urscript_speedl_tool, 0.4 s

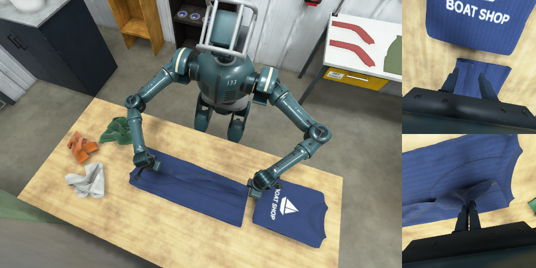R -272 1028 351, 6 98 19, -94 -2 35, 4. L 230 1004 213, 0 100 0, -36 0 -93, 45. Base. Camera 1936, -2 88 47, 100 3 0

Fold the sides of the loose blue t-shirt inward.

speedl(in_tool([-0.089, 0.002, -0.047, 0.01, -0.05, 0.00]), a=5) # right
rq_move(241) # right
speedl(in_tool([0.000, 0.000, 0.000, 0.00, 0.00, 0.00]), a=5) # left
rq_move(150) # left
set_base([0.000, 0.000, 0.000])
